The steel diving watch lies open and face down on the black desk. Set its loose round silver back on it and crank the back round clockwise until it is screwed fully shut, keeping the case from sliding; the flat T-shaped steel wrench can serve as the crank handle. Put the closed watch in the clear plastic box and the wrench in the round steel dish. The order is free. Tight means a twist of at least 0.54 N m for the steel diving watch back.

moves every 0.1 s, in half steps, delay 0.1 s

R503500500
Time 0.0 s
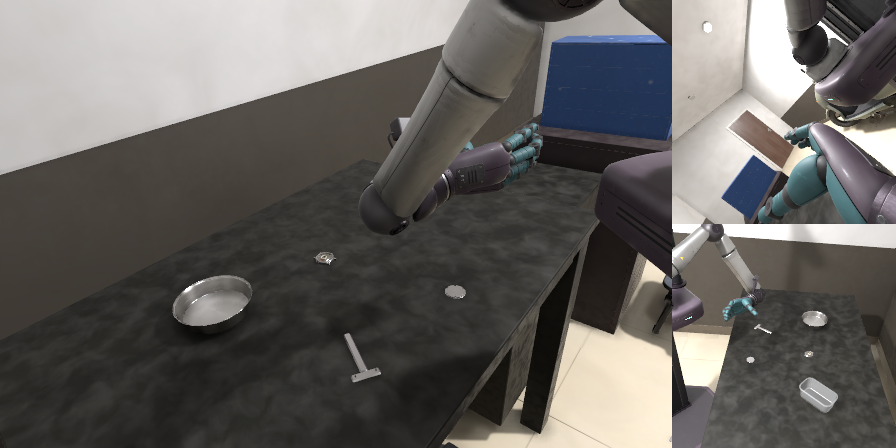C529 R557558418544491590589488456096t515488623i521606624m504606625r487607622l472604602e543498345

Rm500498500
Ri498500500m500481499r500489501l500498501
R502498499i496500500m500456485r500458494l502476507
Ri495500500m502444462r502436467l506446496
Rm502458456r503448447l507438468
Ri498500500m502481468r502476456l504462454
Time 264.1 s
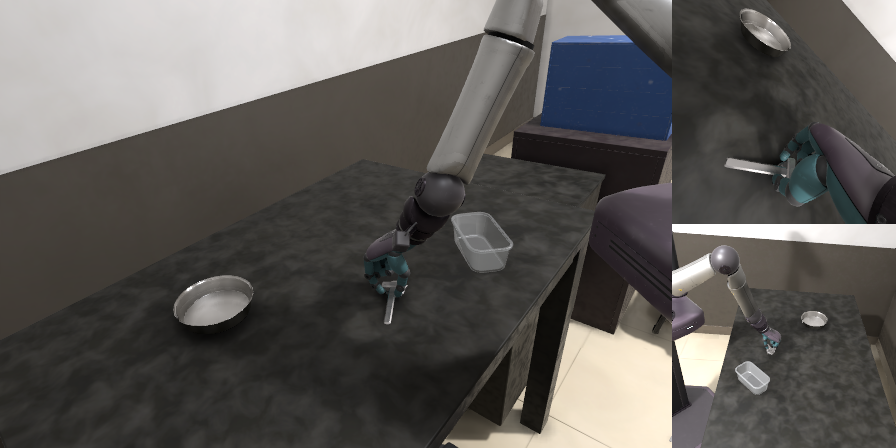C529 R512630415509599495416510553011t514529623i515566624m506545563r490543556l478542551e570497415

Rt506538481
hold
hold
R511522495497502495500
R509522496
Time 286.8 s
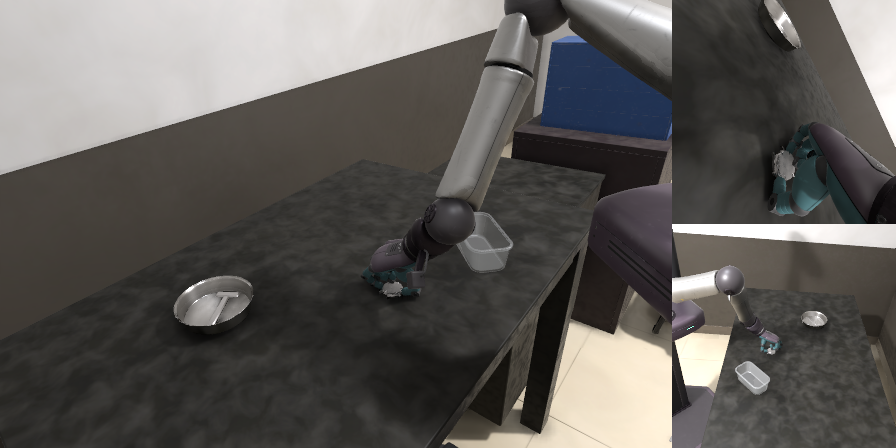C529 R515635420511596524411499545023t516520606i517572607m507543574r491541566l479539559e574511427

Rm500500497r500500497l501500497
Rt501509498i502490498m500500497r500500497l501501497
Rm500500497l501500498
Rt501509498m500500497r500500497l500500498
R502492496i501490497m500500497r500500497l500500498
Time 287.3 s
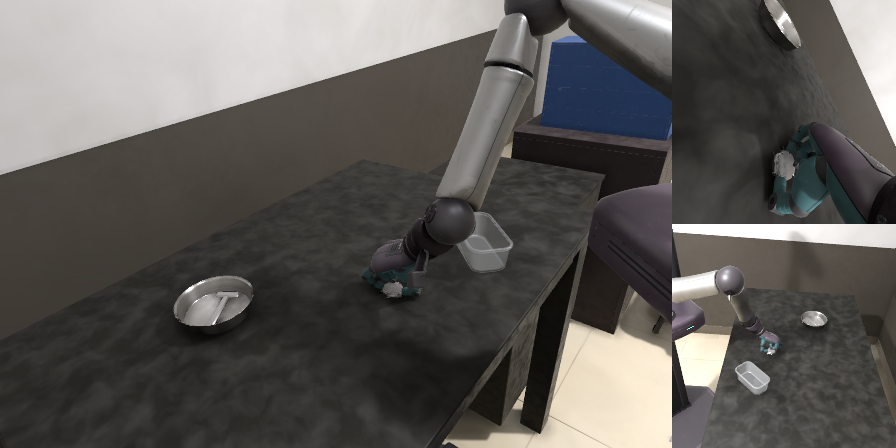C529 R515635420511596524411499545021t517521606i517572607m507543569r490540561l479539555e574511427

R500482497
R502472499m500500497r500501497l500501498
R502464499
R502452499500502503500
R503440500499506508500m500501498r500501499l500501499e528458498
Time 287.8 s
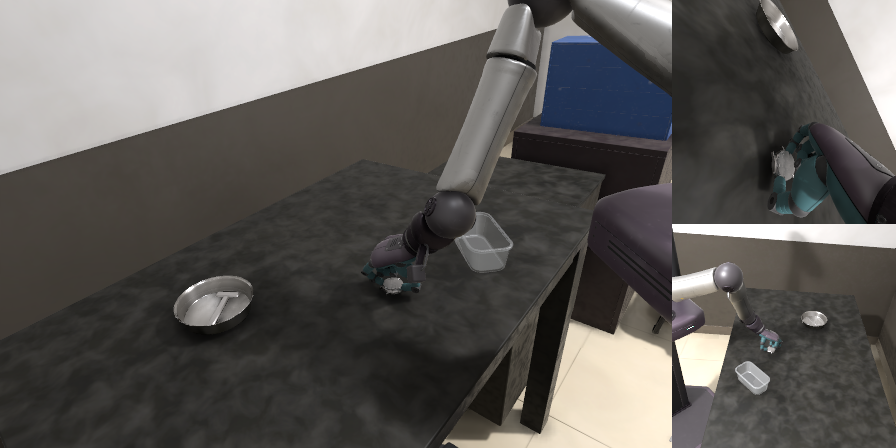C529 R515631420512596524411500545021t517521607i517571608m507543565r490541557l479540552e575505425

R508426501499512523500e551462513
R519420506499516540500
R530422511498520553500t500509497m500501499r499501499
R542432517497522558500
R555442525498524560500
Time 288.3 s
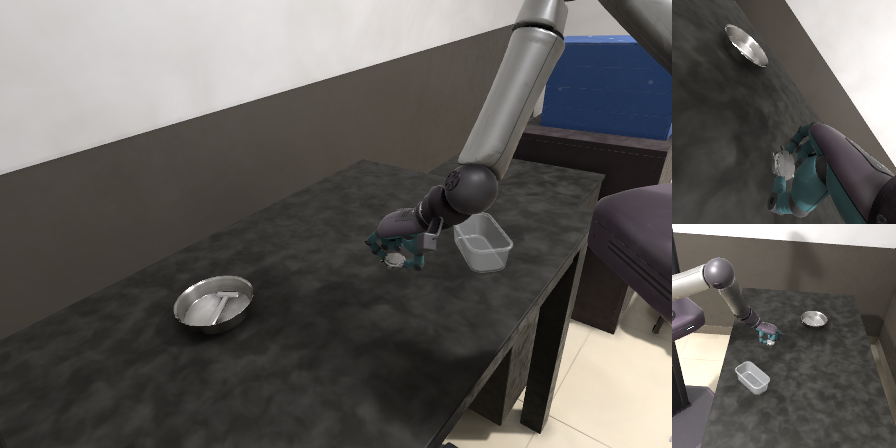C529 R518615421490597523418479554022t517521607i517572608m507545563r490542556l478541551e591500431

R569452532497530558500e593546559
R585462540495540545500e588540548
R598472548494548529500
R603482555492554513500
R604492556491556501500
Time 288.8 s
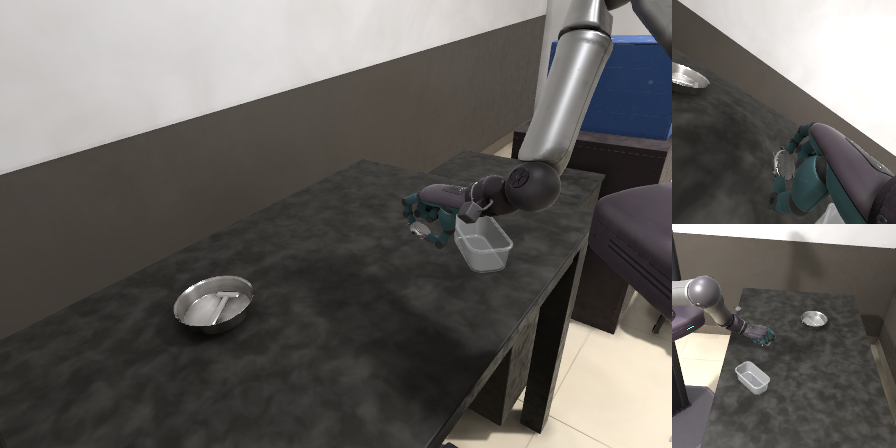C529 R536605431466590528451457576022t517521606i517572608m507545563r490543556l478541551e609506440

R593498555488552484500
R579502549484546467500e525454480
R564504543480540455500e509446471
R558508537479536449500e495452472
R554514535479532449500e487468478
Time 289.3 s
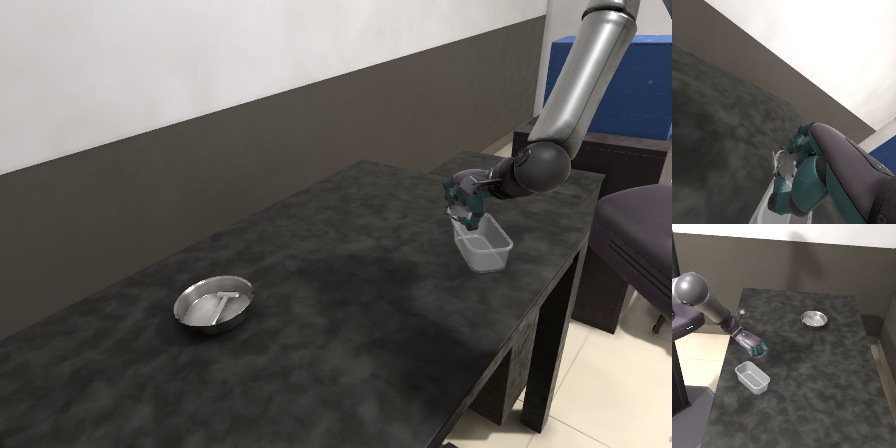C529 R553606441493596526472473592022t517521606i517572608m507545563r490543556l478541551e614497436

R550520533481530452500e483486490
R543528526486524466500
R532532517491518477500
R519524509
R510512503
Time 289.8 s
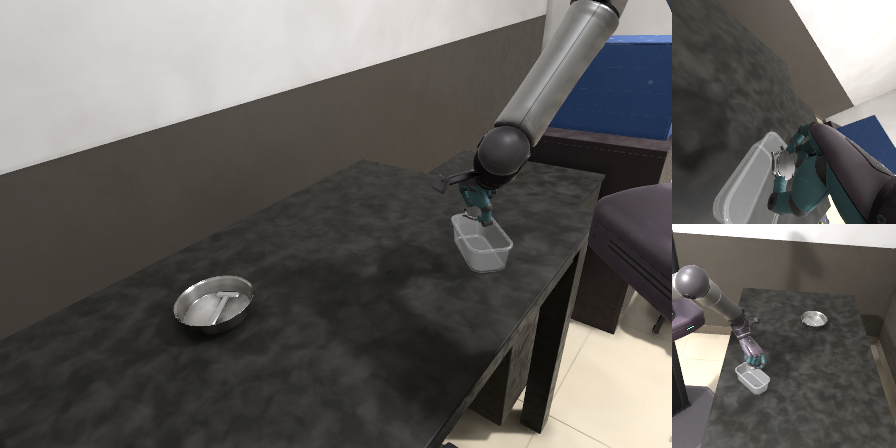C529 R563612447524596513485491598022t517521606i517572608m507545563r490543556l478541551e611498436

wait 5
R500498497
hold
hold
R502516499500492500500
R504538499500486503500
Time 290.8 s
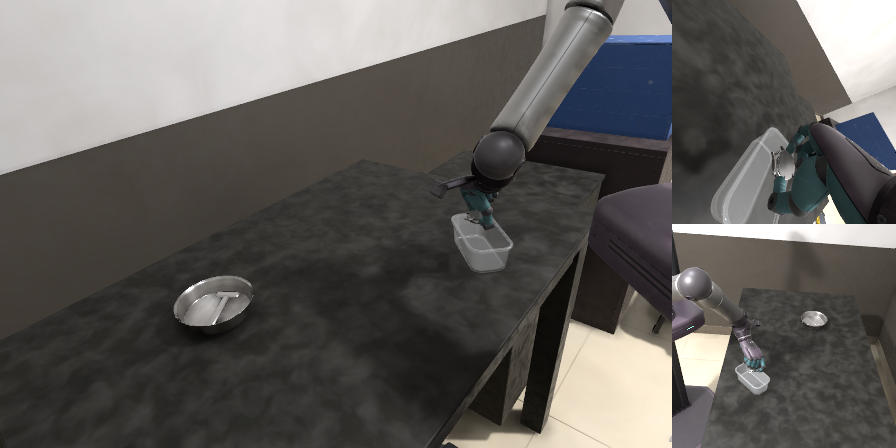C529 R564614447525596513485491598022t517521606i517572608m507545563r490543556l478541551e610498436

R504560499
R504570499t499509498i502490496l500501500
R502572499500496500500e479566525
R502568499e482566523
R502554499
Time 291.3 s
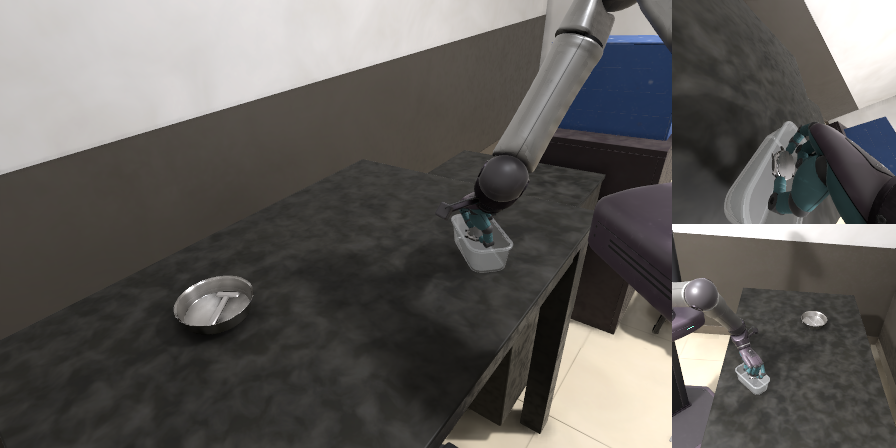C529 R564627447523596513479492597022t516521607i517572608m507545563r490543556l478542551e607511441

R503540498
R502522499
hold
hold
hold
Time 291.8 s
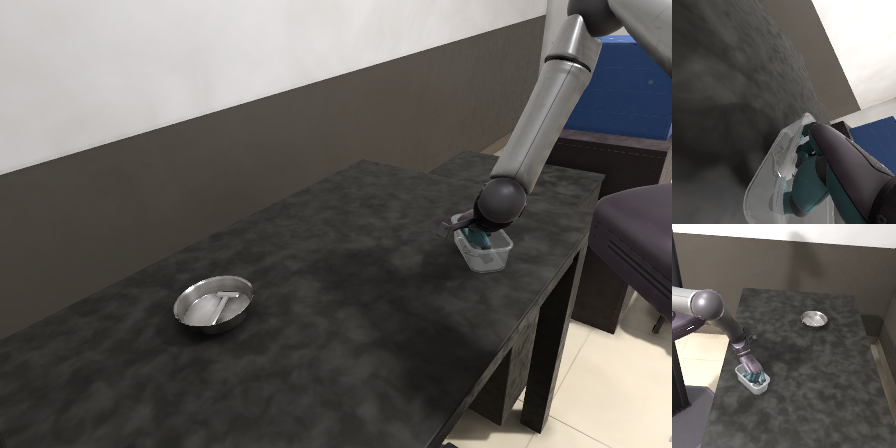C529 R564634447523596514479491597022t516521607i517572608m507545563r490543556l478542551e605515443

Rt500505499i501495498
Rt500500501i500499500
Rt500498500i500502500
Rt498496500i499504500
Rt499493501i499507500m500499503r500499502l500499501
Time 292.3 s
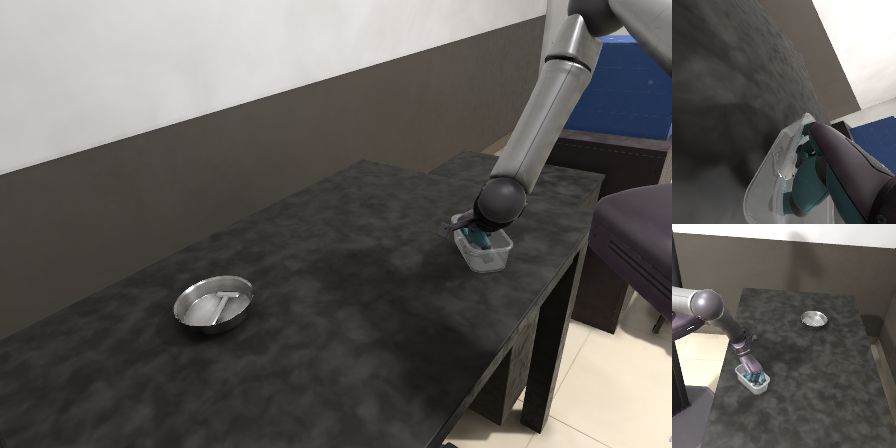C529 R564634447523596513479492597025t516520606i517574608m507545563r490543556l478542551e605515443

Rt499493502m500499506r500499504l501498505
Rt500494502i499503500l500499503
Rt501495502m500500506r500499506l501498505
Rm500500506l501499504
Rt502496501r500499505
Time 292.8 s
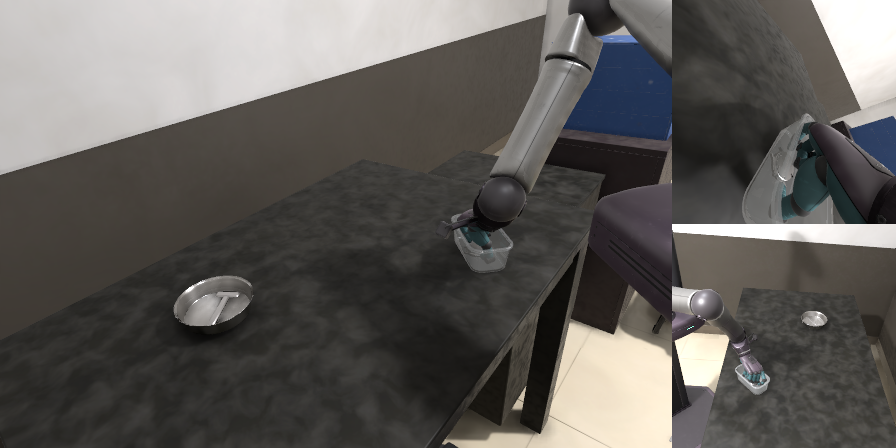C529 R564633448523596513479492597032t514515608i516579608m507544572r490541563l479539558e606515443

Rt502496501r500500502
Rr500500502l500500502
hold
Rt502497501
R502500496m500500501
R502494496
R502488496t502497501
R503482498
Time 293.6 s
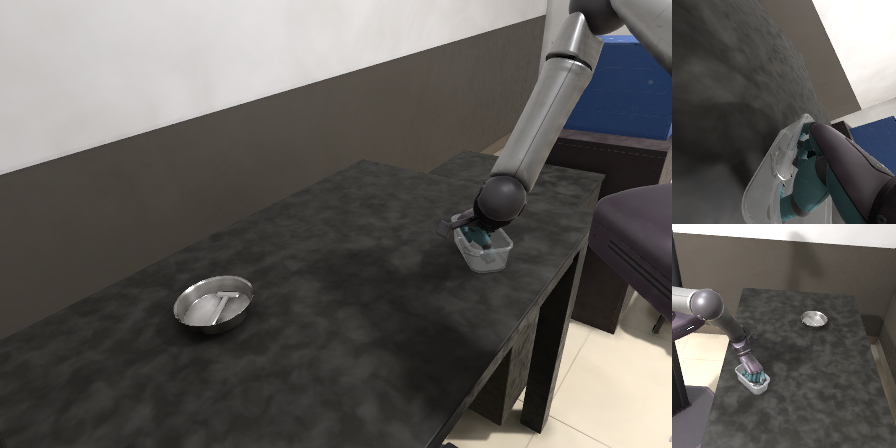C529 R564632447523596513479492597035t517511609i516579608m507544574r490541566l478539560e606514442

R502482499t500502499
Rt499503499
Rt499503499
hold
R502498499
hold
R501498502497498500500
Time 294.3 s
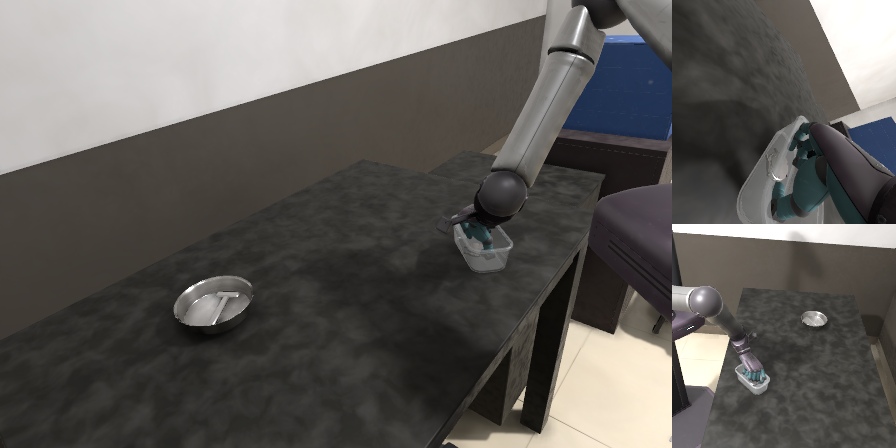C529 R564631447523596514479491597032t516515608i516579608m507544574r490541566l478539560e606512442

R502498506491492501500
R503498510487488502500
R504500512487488502500
R499500516490490503500
R489500523
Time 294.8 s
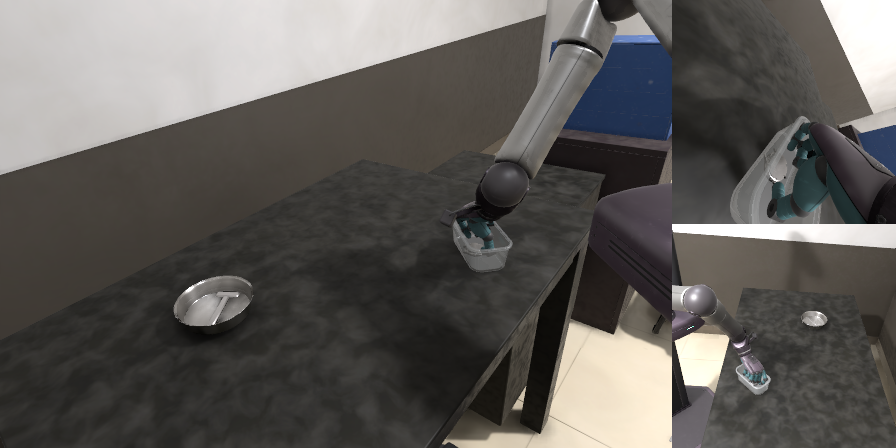C529 R564631450522597507471499596032t516515608i516579608m507544574r490541566l478539560e611510442

R480500534498496501500
R468498548
R460498558500496500500e491506501
R456498566500496500500i500499500e493514505
R455498568500494500500e491514504
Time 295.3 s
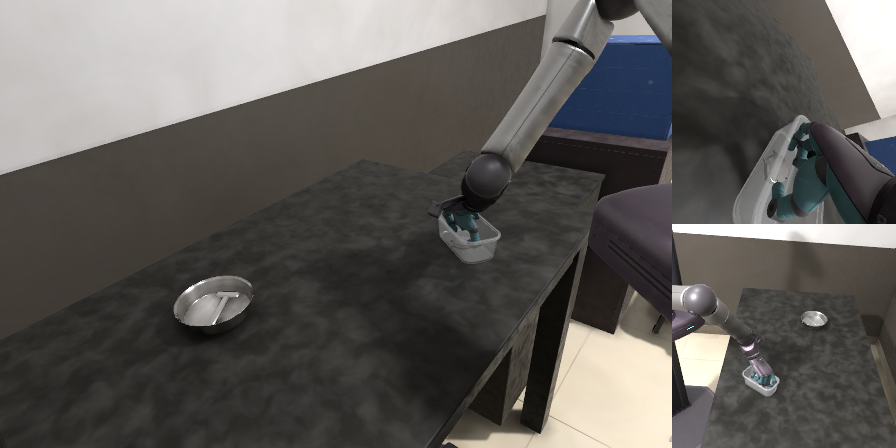C529 R557631460522597507469500595032t516515608i516579608m507544574r490541566l478539560e610510442

R454498570501494502500
R454498570501492502500
R454498570501492502500
R454498570500494500500i500501500
R454498570500494500500
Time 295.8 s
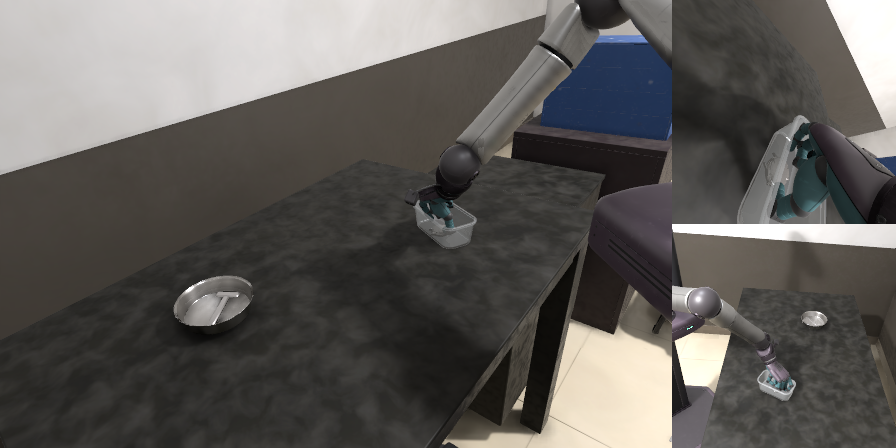C529 R546631476521597508464500593032t516515608i516578608m507544574r490541566l478539560e607513442

R454498570500492500500e482530506
R454498570501492502500
R455498568501492502500
R454496570501494502500
R453498568501494502500
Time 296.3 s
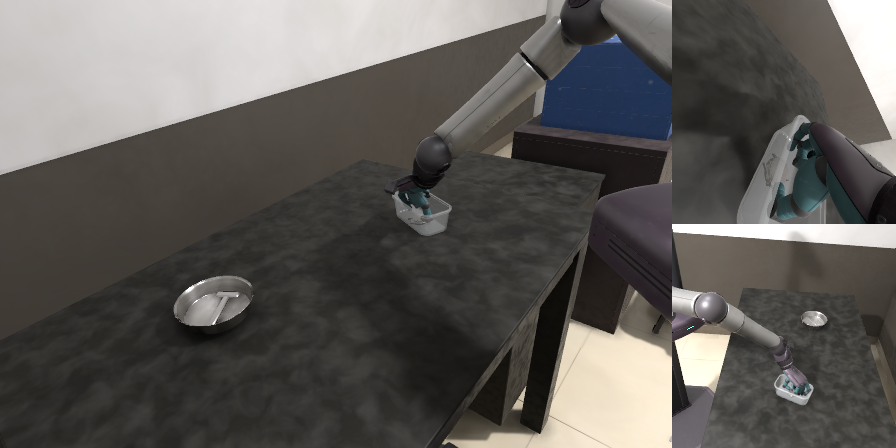C529 R536631492521597509459500591032t516515608i516579608m507544574r490541566l478539560e602520443

R454498570501494502500
R456498566500494500500
R457496564
R463496555501496502500
R471498545
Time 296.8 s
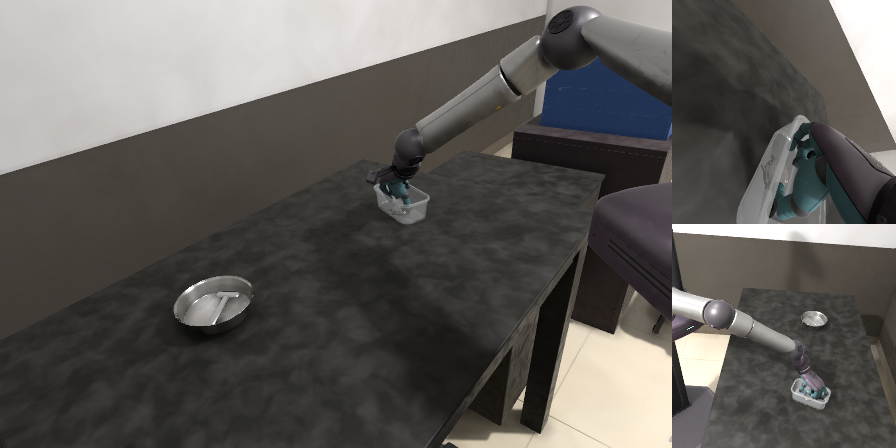C529 R526631507520597510456500590032t516515608i516579608m507544574r490541566l478539560e595530443

R482498530
R490498514
R498498504
hold
hold
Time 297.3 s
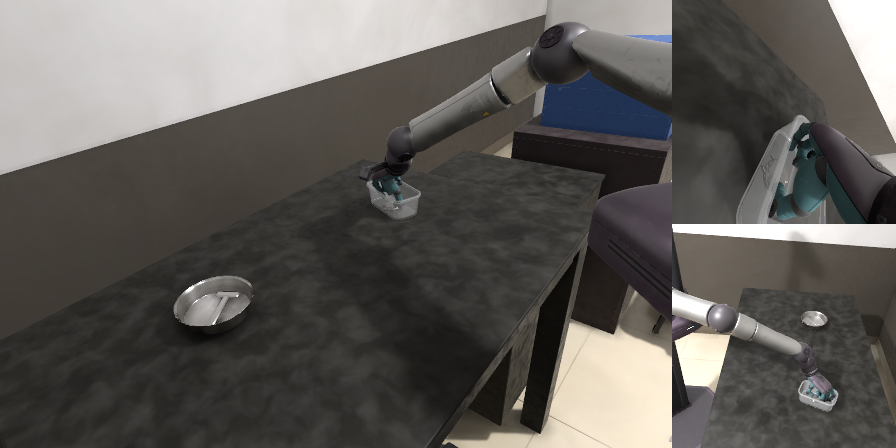C529 R523631511520598510455500589032t516515608i516579608m507544574r490541566l478539560e593533443

hold
R504490495
R506482491
R507464490
R507450490
R506434491
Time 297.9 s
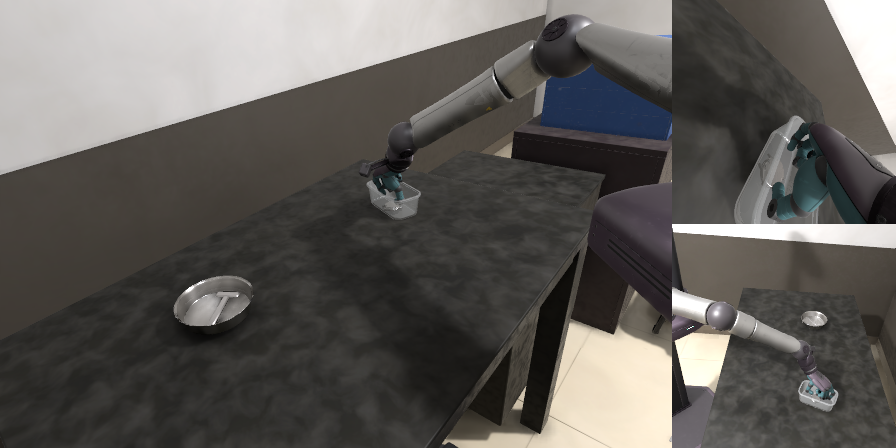C529 R524626510519598510455499589032t516515608i516579608m507544574r490541566l478539560e595529443

R504422492
R504412492
R506414488
R506438491
hold
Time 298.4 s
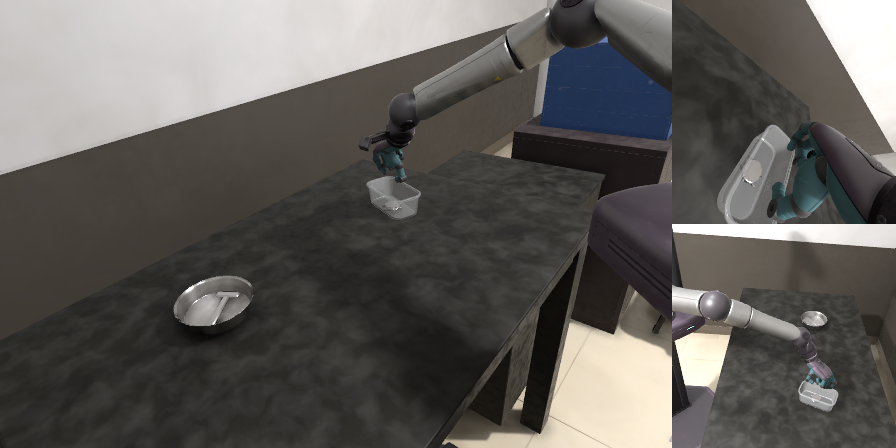C529 R525609508519598511455499589032t516515608i516579608m507544574r490541566l478539560e599517442

R502490496
hold
hold
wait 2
R503468498503498505500t499496508i499509513
R505436497508496511500t500487515i499521517
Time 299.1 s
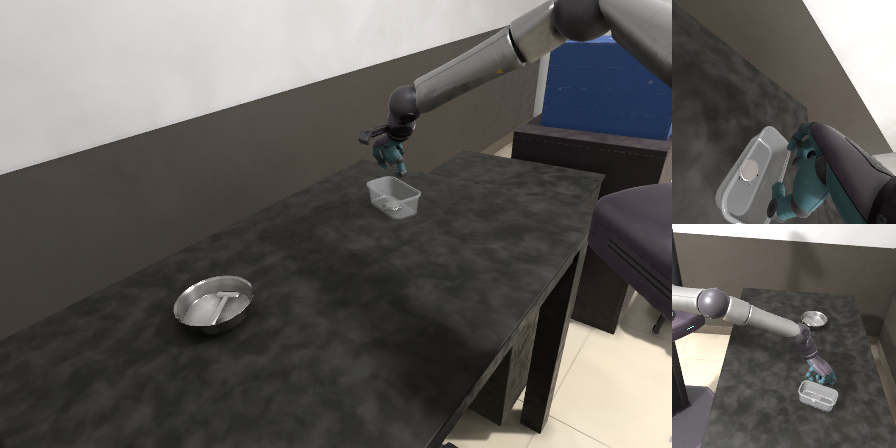C529 R525608508519598510455499589032t516515608i516579609m507544574r490541566l478539560e600516441

R507402495517492520500t499476514i500524512
R509390491521490527500t498479507e561424482
R516390484524488530500t500486501i501506499e569422476
R525398473525488531500t500495499e576426473
R538416453525488531500e588438475
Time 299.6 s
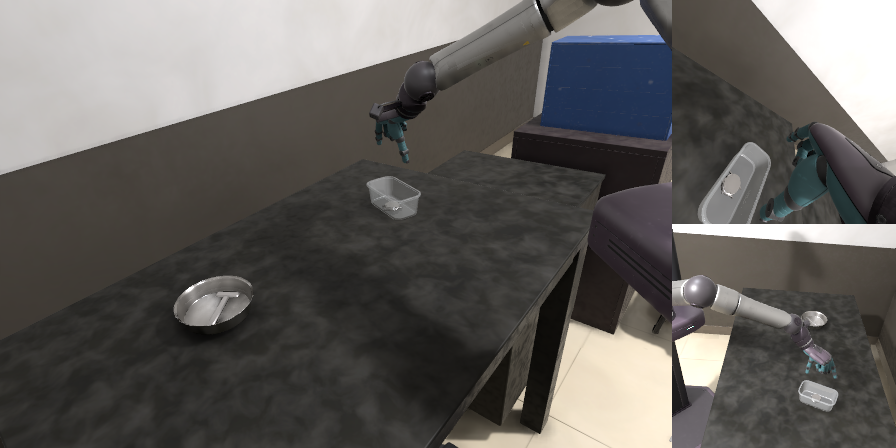C529 R526585506499596527451476584072t515488623i515606624m507544574r490541566l478539560e613499437

R549438434525488531500e602460482
R558464420525488531500e616492494
R562482412524488530500e622520502
R559492414521490527500e609534506
R552496424518492522500e591538504
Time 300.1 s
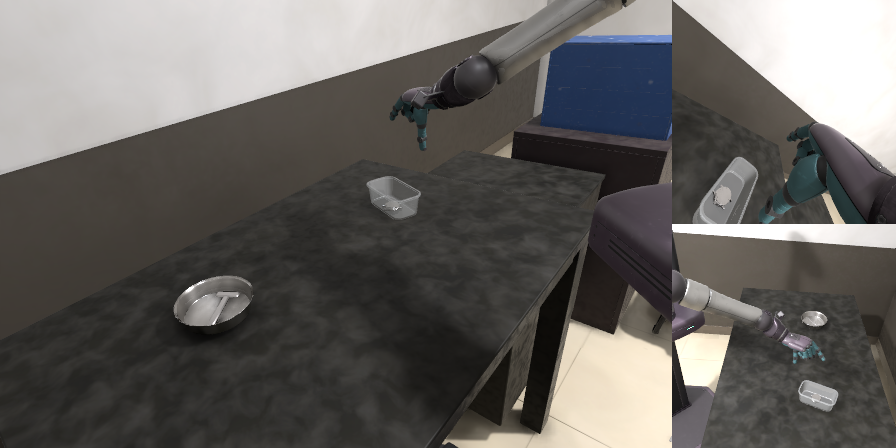C529 R536577492478588542452453574072t515488623i515606624m507544574r490541566l478539560e637496434

R540498439513496515500e566530503
R532500455508498511500
R519498472
hold
hold
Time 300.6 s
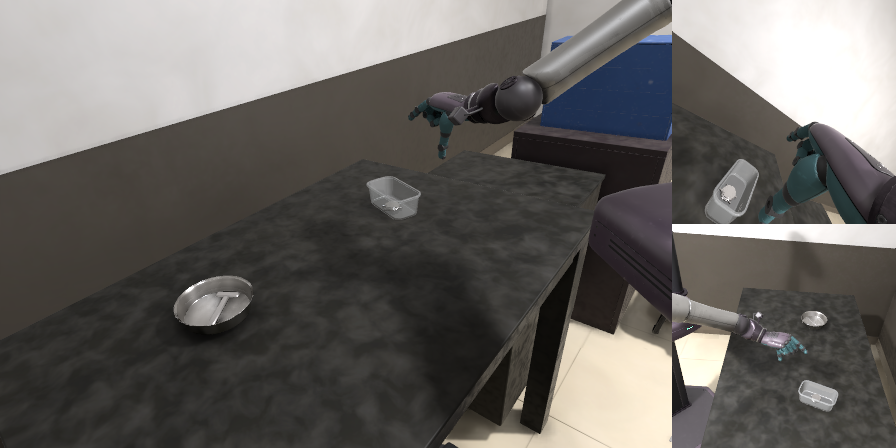C529 R543576482468582548455442568072t515488623i515606624m507544574r490541566l478539560e647501434

hold
hold
hold
hold
hold
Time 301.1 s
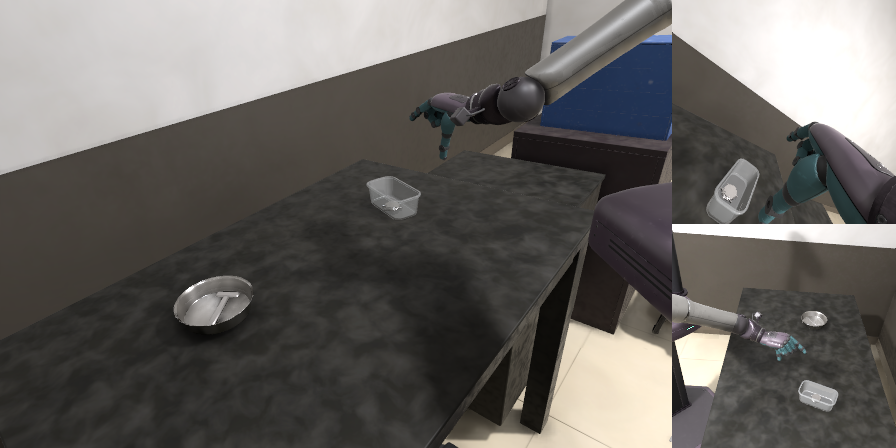C529 R543576482468582548455443568072t515488623i515606624m507544574r490541566l478539560e647501434

hold
hold
hold
